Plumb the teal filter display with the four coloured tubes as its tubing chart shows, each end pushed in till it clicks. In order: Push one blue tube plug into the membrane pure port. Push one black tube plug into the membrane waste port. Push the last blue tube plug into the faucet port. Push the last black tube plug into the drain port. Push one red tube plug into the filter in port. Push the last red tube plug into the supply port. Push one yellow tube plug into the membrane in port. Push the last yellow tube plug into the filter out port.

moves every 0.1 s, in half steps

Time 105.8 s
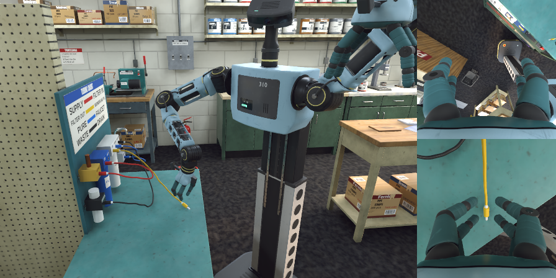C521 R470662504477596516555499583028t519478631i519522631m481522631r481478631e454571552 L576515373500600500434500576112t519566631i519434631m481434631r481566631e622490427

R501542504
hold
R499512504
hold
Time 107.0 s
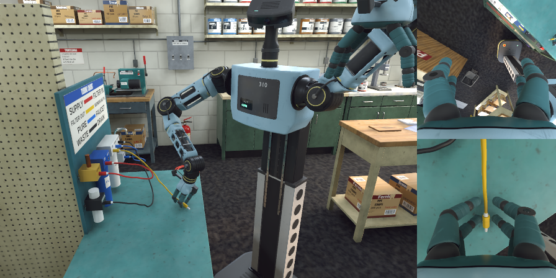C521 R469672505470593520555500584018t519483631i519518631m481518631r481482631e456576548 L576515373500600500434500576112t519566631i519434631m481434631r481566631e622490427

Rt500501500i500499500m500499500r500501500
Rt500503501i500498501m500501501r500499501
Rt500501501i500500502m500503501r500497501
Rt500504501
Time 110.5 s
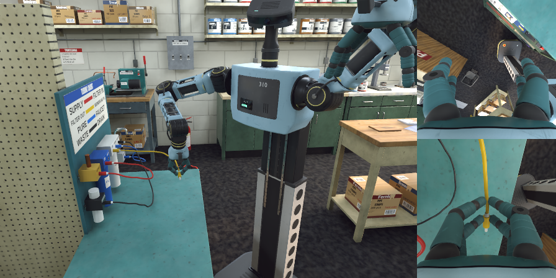C521 R467632507495597524598500519001t519493632i519510632m481511630r481489630e452561565 L576515373500600500434500576112t519566631i519434631m481434631r481566631e622490427

R453428510490580497500e505456550
R445436511488580500500
R443440512490578501500
R439444510490578503500
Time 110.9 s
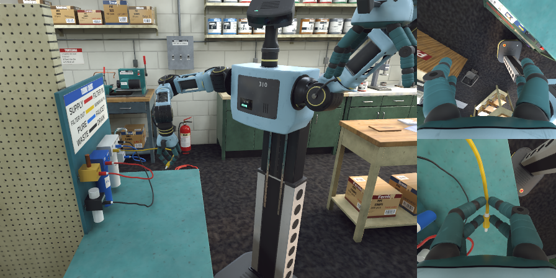C521 R458621509505598517596500472001t519493632i519510632m481511630r481489630e453554574 L576515373500600500434500576112t519566631i519434631m481434631r481566631e622490427

R437450508490578503500
R430456507489578506500
R424462506489578508500
R418468507491578509500
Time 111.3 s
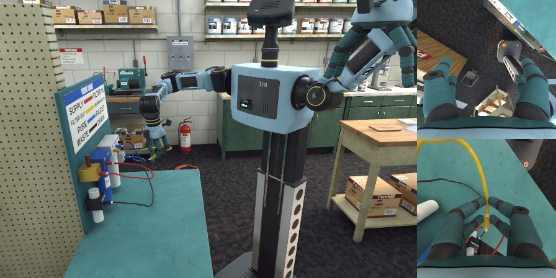C521 R445614509508599507573499431001t518493632i519510632m481511630r481489630e455550580 L576515373500600500434500576112t519566631i519434631m481434631r481566631e622490427

R414474505493578509500
R404482505493578511500
R398490503495578511500
R395512500497572510500
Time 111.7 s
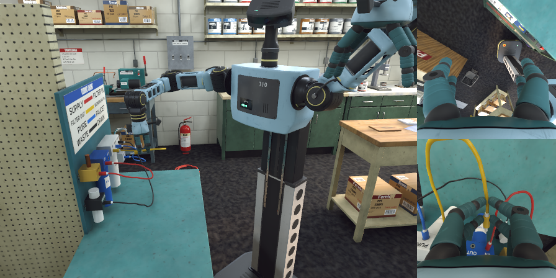C521 R428611510504600501533500406001t518493632i519510632m481511630r481489630e455549580 L576515374500600500434500576112t519566631i519434631m481434631r481566631e622490427

R399530495497564510500
R414540493499542508500
R435536495499522506500
R463522497e491504477
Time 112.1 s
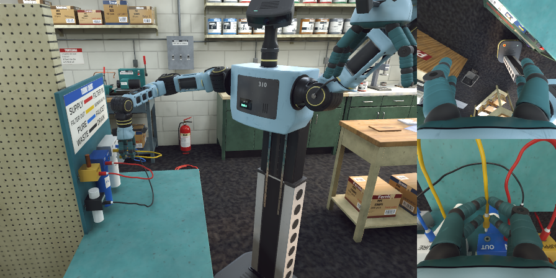C521 R414617508501600500509500400001t518493632i519510632m481511630r481489630e453552574 L575515373500600500434500576112t519566631i519434631m481434631r481566631e622490427

R486510500
hold
R502500502
hold
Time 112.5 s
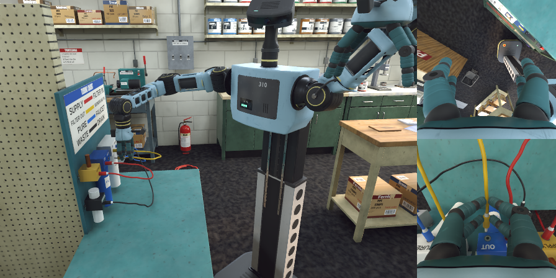C521 R413618508500600499509499400001t518493632i519510632m481511630r481489630e452552573 L576515374500600500434500576112t519566631i519434631m481434631r481566631e622490427

hold
R494500501500498502500
R488502500501494504500
R482502498501492506500
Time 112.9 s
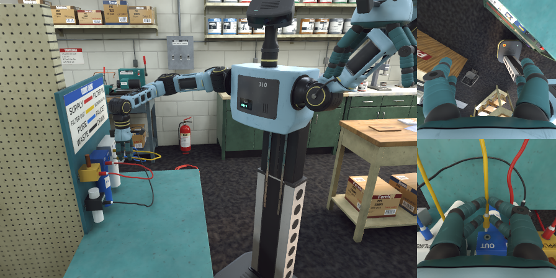C521 R411618508499600500511500401001t518493632i519510632m481511630r481489630e452552573 L575515374500600500434500576112t519566631i519434631m481434631r481566631e622490427

R479500497501492506500
R480500499501494506500
R482500498
R484500500
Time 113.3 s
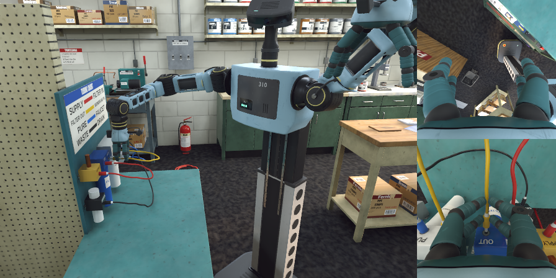C521 R407619507496600500515501401001t518493632i519510632m481511630r481489630e452552571 L575515373500600500434500576112t519566631i519434631m481434631r481566631e622490427

R488498500
R490498499
R488498500
hold
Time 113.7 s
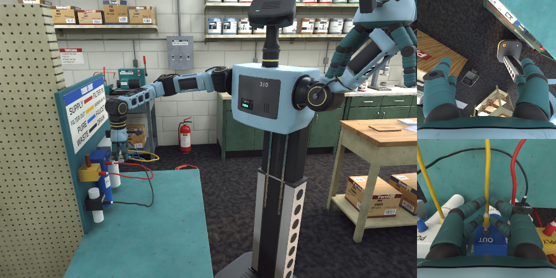C521 R407618507496600500515501401001t518493632i519510632m481511630r481489630e451553569 L577515374500600500434500576112t519566631i519434631m481434631r481566631e622490427

R488500502
hold
hold
R498500502
R506500503
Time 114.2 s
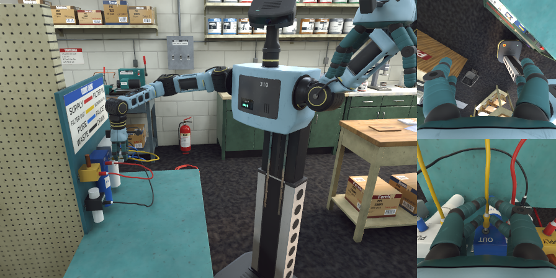C521 R407618507496600500515501401001t518493632i519510632m481511630r481489630e451553569 L576515373500600500434500576112t519566631i519434631m481434631r481566631e622490427

R508500503
R506498503
R503496504
R501494504
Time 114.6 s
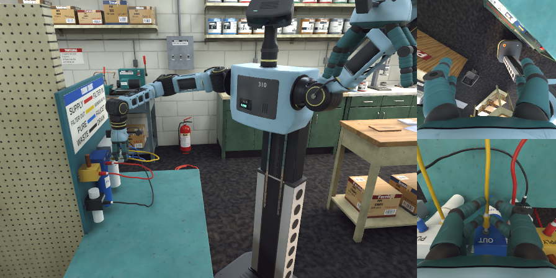C521 R407618507496600500515501401001t518493632i519510632m481511630r481489630e451552571 L575515374500600500434500576112t519566631i519434631m481434631r481566631e622490427

R496496503
R492498499
R490500499
R490500499
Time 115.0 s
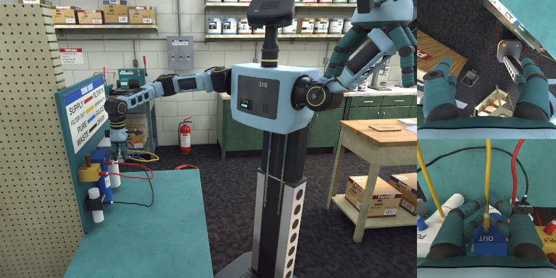C521 R406618507496600500515501401001t518493632i519510632m481511630r481489630e451553570 L576515373500600500434500576112t519566631i519434631m481434631r481566631e622490427

hold
hold
hold
hold
R488500502
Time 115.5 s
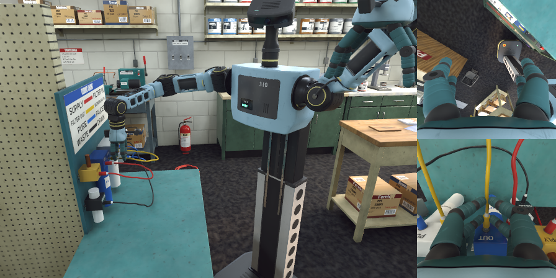C521 R405618507496600500515501401001t518493632i519510632m481511630r481489630e451553569 L576515373500600500434500576112t519566631i519434631m481434631r481566631e622490427

R482498500
R476498499
R476498499
R476500501
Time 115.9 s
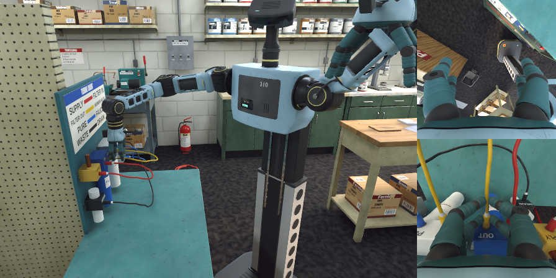C521 R403618507496600500515501401001t518493632i519510632m481511630r481489630e451553567 L577515374500600500434500576112t519566631i519434631m481434631r481566631e622490427

R478500501
R482500500
hold
hold
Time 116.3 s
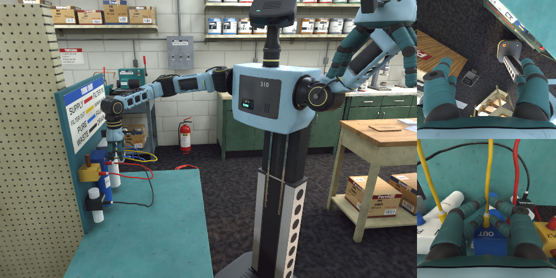C521 R403618507497600500515501401001t518493632i519510632m481511630r481489630e450553566 L577515374500600500434500576112t519566631i519434631m481434631r481566631e622490427

hold
hold
R492502503
R503502504
R504502503
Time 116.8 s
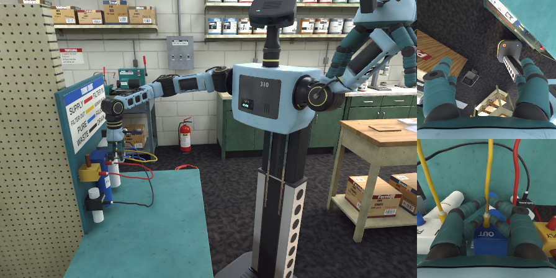C521 R403618507496600500515501401001t518493632i519510632m481511630r481489630e451553567 L576515373500600500434500576112t519566631i519434631m481434631r481566631e622490427

R506500503
hold
hold
hold
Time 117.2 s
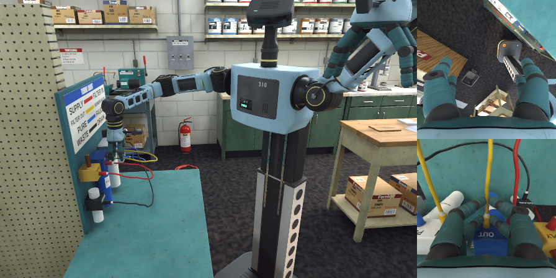C521 R403618507496600500515501401001t518493632i519510632m481512630r481489630e451553568 L575515373500600500434500576112t519566631i519434631m481434631r481566631e622490427

hold
hold
R504500501t500529480i500459468m500464474r500536474
Rt500513490i500477485m500479488r500521488
R502500502t500493498i500502497m500502499r500498499
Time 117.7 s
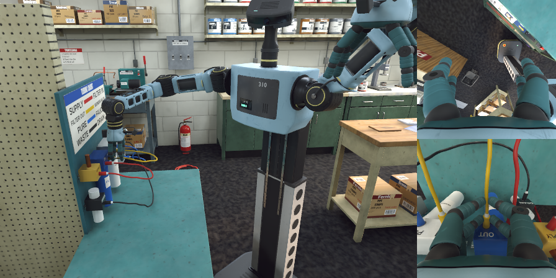C521 R403618507496600500515501401002t518492631i519510631m481512630r481488630e451553568 L575515374500600500434500576112t519566631i519434631m481434631r481566631e622490427

Rt500486499i500512499m500510501r500490501
Rt500485500i500514500m500511501r500489501
Rt500489501i500514501m500511502r500489502
Rt500496501i500505501m500505501r500495501
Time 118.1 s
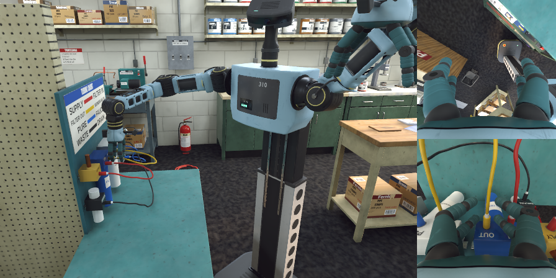C521 R403618507496600500515501401028t518478631i519522631m481521631r481479631e451553568 L576515374500600500434500576112t519566631i519434631m481434631r481566631e622490427

Rt500500501m500501500r500499500
Rt500501500m500499500
Ri500499500
R500498500i500499500r500501500
hold
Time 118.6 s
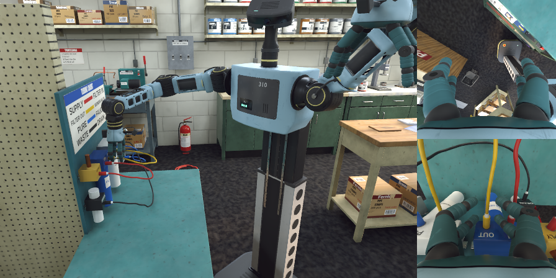C521 R403618507496600500515501401028t518478631i519523631m481522631r481478631e451553568 L576515374500600500434500576112t519566631i519434631m481434631r481566631e622490427

hold
hold
R504490501
R510476503
R527460505
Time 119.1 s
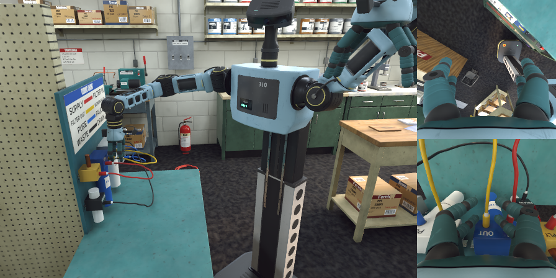C521 R403617507496600500515501401028t518478631i519522631m481522631r481478631e451552568 L575515373500600500434500576112t519566631i519434631m481434631r481566631e622490427

R551448505
R576442508
R598438511
R612436511501502496500
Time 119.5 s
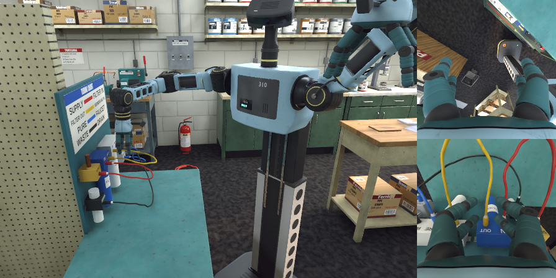C521 R414607508495600500515501401028t518478631i519522631m481522631r481478631e453549576 L575515374500600500434500576112t519566631i519434631m481434631r481566631e622490427

R619434513501504494500
R612434511501506492500
R602440511501506492500
R586450509
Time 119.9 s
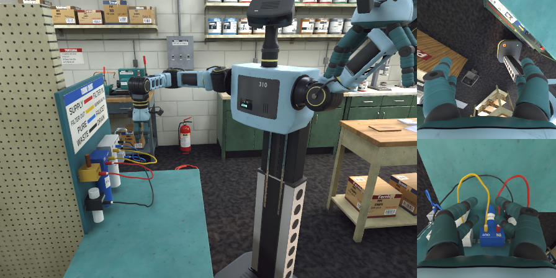C521 R433596510497600500512500401028t518478631i519522631m481522631r481478631e456546583 L576515374500600500434500576112t519566631i519434631m481434631r481566631e622490427

R568460509501504494500
R545472506
R525486505
hold
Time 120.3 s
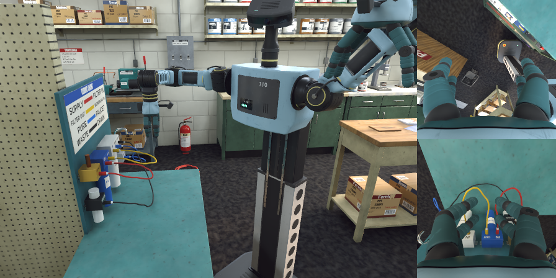C521 R442591511499600500510500401028t518478631i519522631m481522631r481478631e458545585 L576515374500600500434500576112t519566631i519434631m481434631r481566631e622490427

R504498501
hold
hold
hold
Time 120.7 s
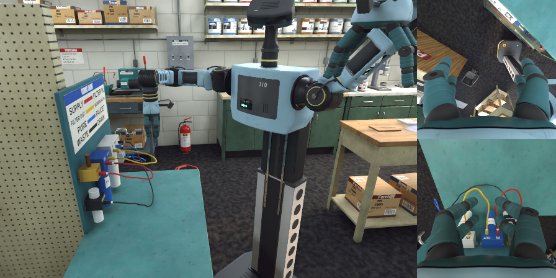C521 R443591511500600501510501401028t518478631i519522631m481522631r481478631e458545585 L575515373500600500434500576112t519566631i519434631m481434631r481566631e622490427

hold
hold
hold
hold
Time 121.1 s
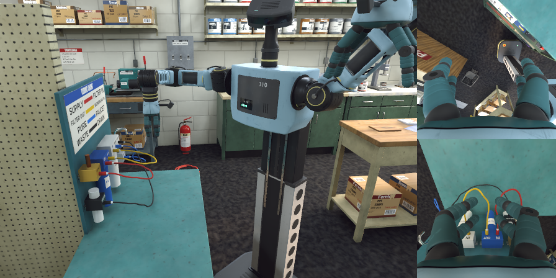C521 R443591511500600501510501401028t518478631i519522631m481522631r481478631e458545585 L576515374500600500434500576112t519566631i519434631m481434631r481566631e622490427

done
